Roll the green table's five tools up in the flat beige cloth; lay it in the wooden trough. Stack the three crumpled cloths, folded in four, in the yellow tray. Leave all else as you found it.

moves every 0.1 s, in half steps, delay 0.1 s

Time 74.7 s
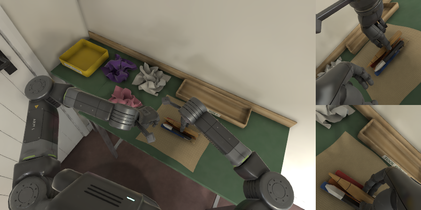C558 R532682340486596475547529583016t515531625i524562625m506562626r490543556l478542551e579638271 L495674335497600496431495427030t515476625i524431625m506431626r490459566l478461560e406634348

R500508497
R500508497500498500500
R500506497
hold
hold
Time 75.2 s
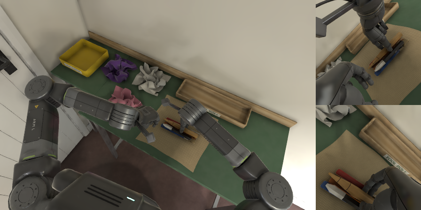C558 R532685340486596474546529584016t515531625i524562625m506562626r490543556l478542551e579639271 L495674335497600496431495427030t515476625i524431625m506431626r490459566l478461560e406634348

hold
Rt501508498i499496499m500497499
Rt500501500i500499500m500499500
Rt500499500i500501500m500501500
Rt500498500i500502500m500502500
Rt500498500i500503500m500503500
Rt500498500i500503500m500503500
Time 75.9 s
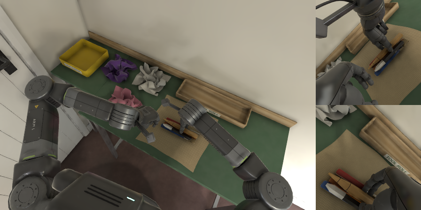C558 R532685340486596474546529584019t515529625i524563626m506563626r490543556l478542551e579639271 L495674335497600496431495427030t515476625i524431625m506431626r490459566l478461560e406634348

Rt500497500m500503500r500499501l500499501
Rt500499500r500499502l500500503
Rt500500499m500501499r500498506l500499504
Rr500499504l501498506
Rr500498507l501498503
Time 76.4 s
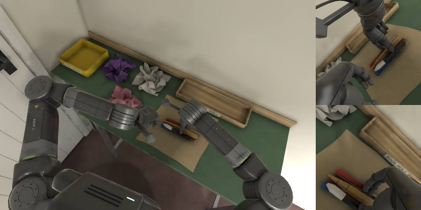C558 R532685340486596474546529584025t515527625i524566626m506567625r490541559l478541554e579639271 L495674335497600496431495427030t515476625i524431625m506431626r490459566l478461560e406634348

Rr500499505l500499502
Rr500499504l500500502
Rr500500502
hold
R500494497t500497500i500503500m500503500 Lt500502500i500498500m500498500
R502480497t500495500i500505500m500504500l501499501 L500500497
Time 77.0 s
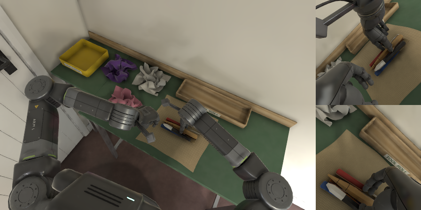C558 R532685340486596474546529584025t515527624i524566626m506567625r490540566l478540559e579639271 L495674335497600496431495427030t515476625i524431625m506431626r490459566l478461560e406634348

R504464495503496500500m500504500 L498504496503500500500
R506456482507492498500 L498508493504500498500
R508456463512490494500 L498510493
R510470437516488492500 L499510492502500497500
R510486417519484492500 L499510492502502497500
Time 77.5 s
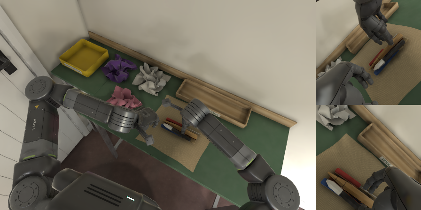C558 R534676336490597479542523588034t515522624i524571626m506571625r490540566l479539559e584636265 L495677335498600498431497427034t515478625i524429625m506429626r490459566l478461560e405636348

R509498409520482493500 L499512492
R509502406520482493500e549506419 L498512493501502498500
R508506410519484492500e544506420 L498514493502502497500
R506512416518486493500e536510424 L496516492
R503530434514488495500 L494524491504500498500
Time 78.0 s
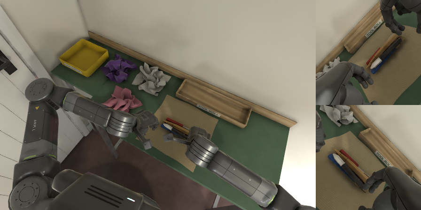C558 R537677314499600497530504595034t515522624i524571626m506571625r490540566l479539559e596638245 L494680333500600500430500429034t515478625i524429625m506429626r490459566l478461560e404638347

R501544453508492496500 L497528490504500498500
R499544469504496498500 L496524492502500497500
R497534480 L498516493
R497516490 L496508495501500498500
hold
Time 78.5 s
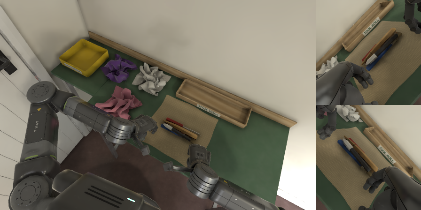C558 R537686305501600503525497597034t515522624i524571626m506571625r490540566l479539559e598644238 L494686332502600501430502428034t515478625i524429625m506429626r490459566l478461560e403642347

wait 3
L500498500
L501498498
L501498498
hold
hold
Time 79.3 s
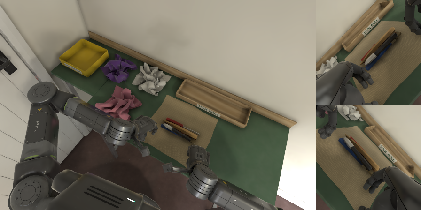C558 R537686305501600502525497597034t515522624i524571626m506571625r490540566l479539559e598644238 L494686332502600502430503429034t515478625i524429625m506429626r490459566l478461560e403642347

R498502499 L500502500
R498506499 L500506500
R500512500 L500510497
R500514500 L500512497
R500514500 L498514499
R498512499 L500514500
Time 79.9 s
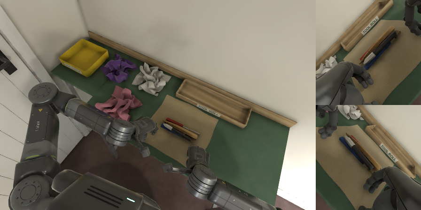C558 R537689305501600502525498597034t515522624i524571626m506571625r490540566l479539559e598646238 L494689332502600502430503429034t515478625i524429625m506429626r490459566l478461560e403644347

R498510499 L500510500
R498506499
R501502498 L498502499
hold
hold
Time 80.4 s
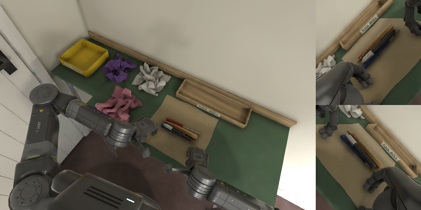C558 R537691305501600502525497597034t515522624i524571626m506571625r490540566l479539559e598646238 L494690332502600502430503429034t514478625i524429625m506429626r490459566l478461560e403644347

Lt501500500
hold
Rt500504500i500494499m500496500 Lt501494500i500505500m500506500
hold
Ri500494500m500495500 Lm500506500
Rt500504500i500496500m500495500 Lt500494500i500505500m500506500
Rt500504500i500496500m500495500 Lt500495500i500505500m500506500
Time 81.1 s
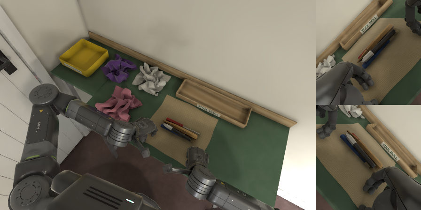C558 R537691305501600502525498597026t515525624i524565625m506567625r490540566l479539559e598647238 L494690332502600502430503429024t515474625i524434625m506435626r490459566l478461560e403644347

Ri500495500m500495500 Lt500494500m500506500
Rt500504500i500496500m500495500 Lt500494499i500505500m500506499
Rt500504500i500496500m500495500 Lt500494499i500505500m500506499
Rt500504500i500495500m500495500 Lt500494500i500505500m500506500
Rt500505500m500495500 Li500505500m500505500
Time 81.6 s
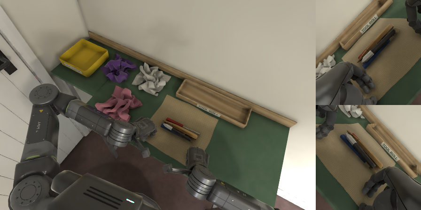C558 R537691305501600502525498597015t515529624i524559625m506559625r490540566l479539559e598646238 L494690332502600502430503429009t515467624i524442625m506444625r490459566l478461560e403645347

Rt500505500i500495500m500495500 Lt500496500i500505500m500505500
Rt500505500i500495500m500495500 Lt500494500i500505500m500505500
Rt500505500i500495500m500495500 Lt500493500i499506500m500505500
Rt500505500i500495500m500495500 Li499506500m500504500
Rt500505500i500495499m500495500 Lt500492499i500505499
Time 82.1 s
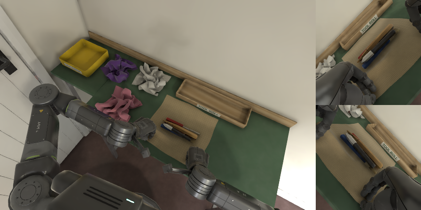C558 R537691305501600502525498597003t515534624i524552626m506552625r490540566l479539559e598647238 L494690332502600502430503429000t515462625i524448626m506451626r490459566l478461560e403645347

Rt500506500i499495499m500496500 Lt500491499i500504499
Rt500506500 Lt501489496i499504498m499505497
Rt500507499 Lt502481493i497507497m499509495r500500497l501499498
Rt500507499 Lt503473489i496511495m498512493
Rt501512496i499496499m499494497r500500499l500500499 Lr500500497l501499497
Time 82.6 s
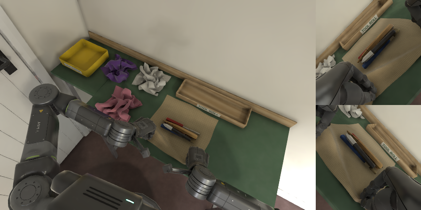C558 R537690305501600503525497597000t515538626i524547625m507549626r490540566l479539559e598646238 L494690332502600502430503429000t515459625i524452625m507452626r490459564l479461559e403645347

Rt502520493i497492497m498490495r500500497l500500497 Lt502475491i496510496m497511494r500500497l501500497
Rt503524490i497490496m498488493l501500497
Rr500500497 Li495509496r500500497l500500498
Rt503522491r500500497l501501497 L498502499r500500497l500500498
R498502499i496494497 Ll500500498
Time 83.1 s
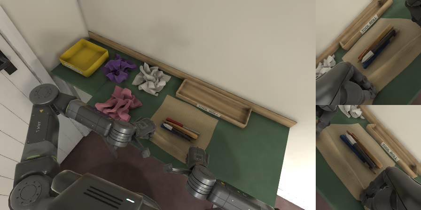C558 R537690305501600503525497597000t516541625i525544624m507549626r490540563l479539557e598646238 L494690332502600502430503429000t515457625i524452625m506452626r490460561l479460555e403645347

Rr500500497 Lr500499497l500499498
Rr500500497l500500498 Ll500499498
Rl500500498
Rr500501497l500500498 Lr499499499l500499499
Rl500501498 Ll500499499
Lr500499499
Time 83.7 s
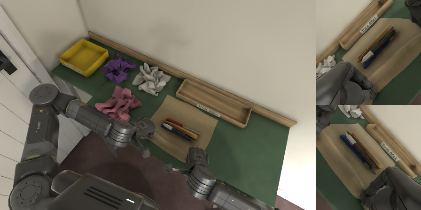C558 R537690305501600503525497597000t516540625i524545624m508549626r491541557l479540552e598646238 L494690332502600502430503429000t515456625i525453625m506452626r490458557l478459551e403645347

Rr499501499 Lr500499499
Rl500501500
Rr499502499
hold
Lr500499500
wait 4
R498498499 L498498499
R498492499 L498492499499500502500
R498484499497498500500 L500482500
R500476500 L500476500499500502500e502478501
R500474500 L498474499499500502500
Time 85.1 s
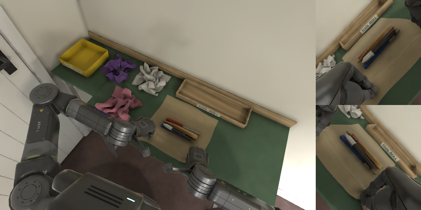C558 R537689305501600501525499597000t516541625i524545624m508549626r490542556l478542551e598645238 L494689332502600501430502429000t515456625i525453625m506452626r490457556l478458551e404643347

R500476500499502502500 L498476499499500502500
R500484500 L498482499499500502500t500500499i499497500m500497499r500501501l500500501
R500488500 L500488500i499497501r500502504l501501504
Lt500500499r500502506l501502505
Lt501491497i498503499m500504498r500501504
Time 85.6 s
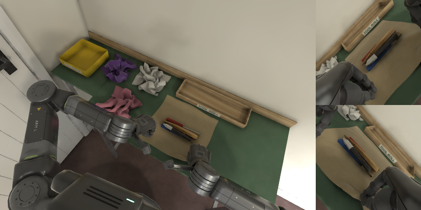C558 R537685306500600501525500597000t516541625i524545624m508549626r490542556l478542551e598643239 L494684332500600500430500429000t515458625i524449626m506449625r490458558l478459553e404640347

Lt501494498i499503499m500503499r500500499l500500499
Lt500496499i500502499m500502500r500500499l500500499
Lt500497499r500500501l500500501
Lm500501499r500500503
Ll501500503
Lr500501502
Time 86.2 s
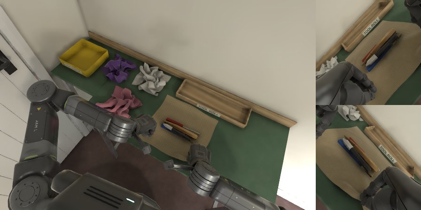C558 R537685306500600501525499597000t516541625i524545624m508549626r490542556l478542551e598643239 L494684332500600500430500429000t515457625i524449626m506449625r490459562l478460557e404640347

Lm500502499
Li499502499
Ll500500499
Lr500499499
Lt500496498
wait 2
Lt500495498r500500499l500500499
Lt500499500i500499500m500498500
L500502500499500502500t500511501i501489502m500487501r500501502l500500501
L500504500t500522501i501482501m500477502r500501503l501501503
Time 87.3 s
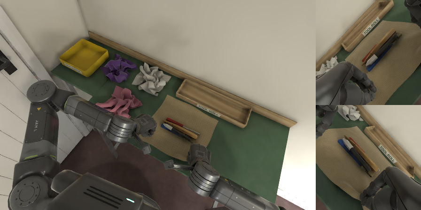C558 R537685306500600501525499597000t516541625i524545624m508549626r490542556l478542551e598643239 L494684332500600500430500429000t515458624i524449625m506448625r490459562l479460556e404640347

L501506498t500523500i500480500m500481500
L501504498i499484499m500487499r500500502l500500502
L500504500499500502500i499491499l500500501
L498504499
L498504499
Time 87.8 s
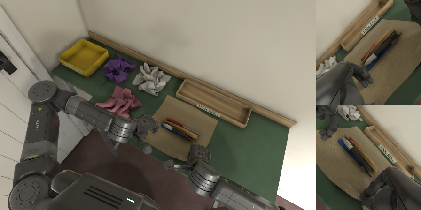C558 R537685306500600501525499597000t516541625i524545624m508549626r490542556l478542551e598643239 L494686332499600499430499429041t515481624i524425626m506426625r490460566l479461559e405641347

L500504500
L500504500
L500504500499500502500
hold
L498500499
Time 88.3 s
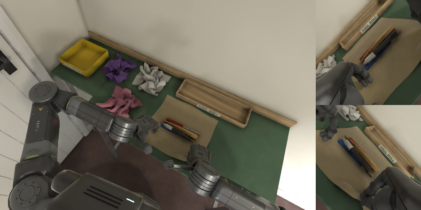C558 R537685306500600501525499597000t516541625i524545624m508549626r490542556l478542551e598643239 L494687332498600499430498429042t515482624i524425625m506425625r490460566l479461560e405641347

hold
hold
L500502497
L501506498
L500512497
L498514499
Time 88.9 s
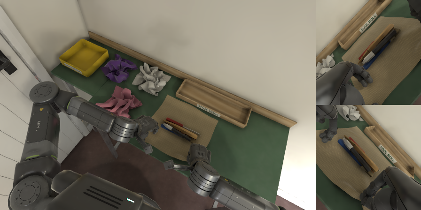C558 R537685306500600501525499597000t516541625i524545624m508549626r490542556l478542551e598643239 L495689332498600498430498429042t515482624i524425625m506425625r490460566l479461560e405642347

L498512499
L500506500
L498504499
R500498500
hold
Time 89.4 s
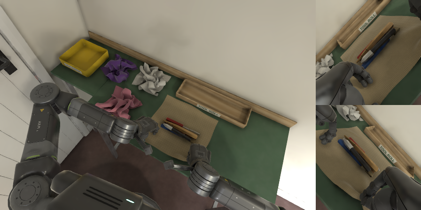C558 R537685306500600501525499597000t516541625i524545624m508549626r490542556l478542551e598643239 L495691332499600499430498429041t515482624i524426625m506426625r490460566l479461560e405643347

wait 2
Lt500494500i500504500m500504500
hold
Lt500494500i500504500m500504500
Lt500495500i500504500m500504500
Lt500496500i500504500m500504500
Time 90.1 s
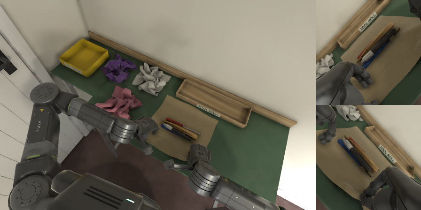C558 R537685306500600501525500597000t516541625i524545624m508549626r490542556l478542551e598643239 L495691333499600499430498429032t515476624i524429625m506429625r490460566l479461560e405643347

Lt500496500i500504500m500504500
Lt500496500i500504500m500504500
Lt500496500i500504500m500504500
Lt500496500i500504500m500504500
Lt500496500i500504500m500504500
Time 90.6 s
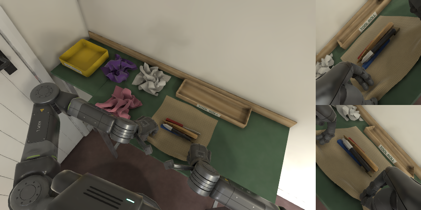C558 R537684306500600501525499597000t516541625i524545624m508549626r490542556l478542551e598643239 L495691333499600499430498429021t515470624i524433625m506436625r490460566l479461560e405643347

Lt500496500i499505500m500504500
Lt500496500m500504500
Lt500496500i499505500m500505500
Lt500496500i500505500m500505500
Lt500495500i500505500m500505500
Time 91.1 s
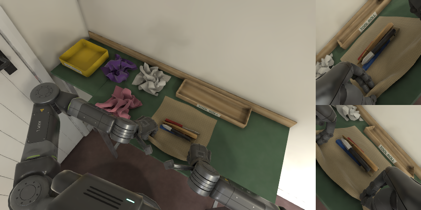C558 R537684306500600501525499597000t516541625i524545624m508549626r490542556l478542551e598643239 L495690333499600499430498429011t515465625i524437625m506441625r490460566l479461560e405643347

Lt500495500i500505500m500505500
Lt500495500i500506500m500505500
Lt500495500i500506500m500505500
Lt500494500i500506500m500505500
Li500507499m500506499
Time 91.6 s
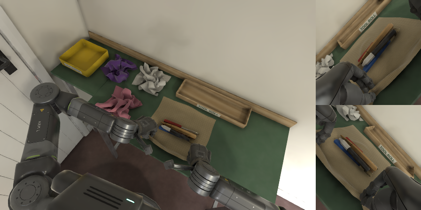C558 R537684306500600501525499597000t516541625i524545624m508549626r490542556l478542551e598643239 L495690333499600499430498429000t516460625i524444626m507447626r490460566l479461560e405643347

Lt499498499i500507499m500501499
Lt499496499m500503499
Lt500485496i498505498m499506497r500500499l500500499
Lt501477492i497508496m499510495r500500497l500500497
Lt502471489i496511495m498513493l501500497
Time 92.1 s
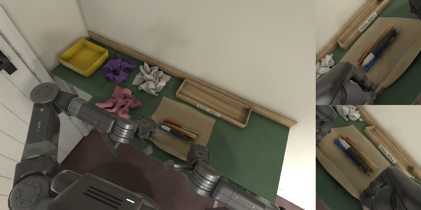C558 R537684306500600501525499597000t516541625i524545624m508549626r490542556l478542551e598643239 L495690333498600499430498429000t516459626i525448626m507448626r491460565l479461559e405643347

Lr500500497
Lr500500497l501499497
Lm501512494
Lr499500497
Li496512495r499500497l500500498
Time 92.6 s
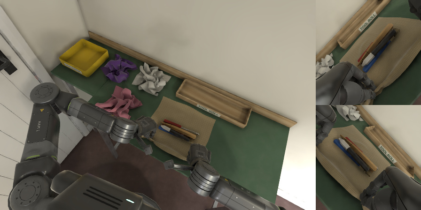C558 R537684306500600501525499597000t516541625i524545624m508549626r490542556l478542551e598643239 L495690333498600499430498429000t516457626i525447626m504450625r491460561l479460555e405643347

Ll500500498
R500498497498500499500 Lr500499498l500500498
R498498496497500500500 L498500496499498502500r500499498l500499498
R496498495496500502500 L498496496498498503500
R494496491493500502500 L496490495495498504500t501474490r500499499
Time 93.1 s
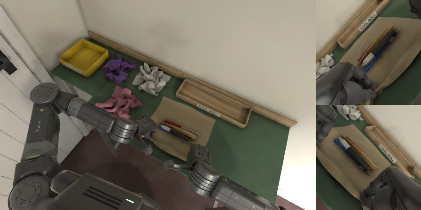C558 R537684305500600499525501597000t516541625i524545624m508549626r490542556l478542551e598643239 L494690332498600498430497428000t517457626i525447626m505450626r490459557l479460552e405643347

R493496487492502501500 L496482495495498504500r500498499l500499499
R493496487492502501500 L498480493496498505500
R493498487490502503500 L498480493495498506500
R494498488490504503500 L496482495494498505500
R494496488490504503500 L498486496494496505500
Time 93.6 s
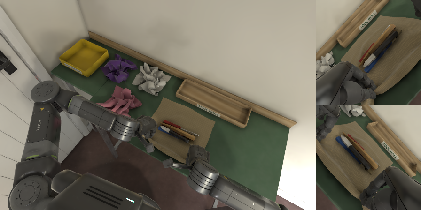C558 R536684302498600492527509596000t516541625i524545624m508549626r490542556l478542551e597642241 L494687331494600494432491427000t517457626i525447626m505450626r490457556l478458551e407640348

R493496490492504501500 L498490496495496506500
R493496490493504502500e498490506 L498490496495496506500
L498492496
R498498493496502502500 L500494497496498502500
hold
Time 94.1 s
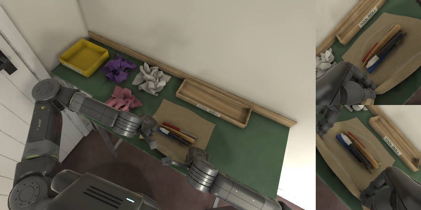C558 R534684300496599486529514595000t516541625i524545624m508549626r490542556l478542551e597640242 L493685330490599489434485426000t517457626i525447626m505450626r490457556l478458551e409639348

hold
L498498499
hold
hold
hold
R502492504498500503500 L500494503497500500500
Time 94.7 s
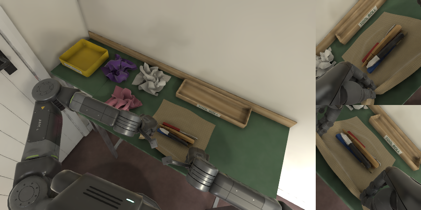C558 R534684300495599485530516594000t516541625i524545624m508549626r490542556l478542551e597640242 L493684330490599488435484426000t517457626i525447626m505450626r490457556l478458551e409639348

R507484510494500505500 L502490507493502502500
R513474520491500508500 L506486512489502504500
R517468528489498511500 L509484517485502503500
R520466533487498513500 L511482521484500505500
R519468535486498512500 L513482523482500507500
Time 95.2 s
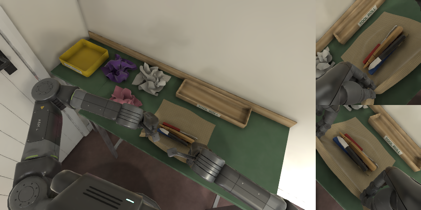C558 R537679304489597478528524593000t516541625i524545624m508549626r490542556l478542551e597638243 L495682333487597479434476428000t517457626i525447626m505450626r490457556l478458551e409638348

R520474536487498510500 L513484523482502507500
R522480540487498510500 L515486527482502507500e518490503
R522486540486498509500 L515488527485502506500
R524490541484498511500 L517492528484502508500
R524496541486498509500e485494529 L515496527484502508500
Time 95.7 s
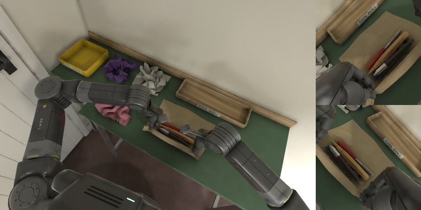C558 R542674314480592466523538589000t516541625i524545624m508549626r490542556l478542551e594637249 L498678339481592465436462434000t517457626i525447626m505450626r490457556l478458551e414636349

R524504538486498509500 L515502527486502509500
R522512537486498509500 L513506525487502507500
R522518537486500509500 L513510523485502506500
R520524536486500509500 L513512523484502508500
R519528532487500507500 L511514521486500509500
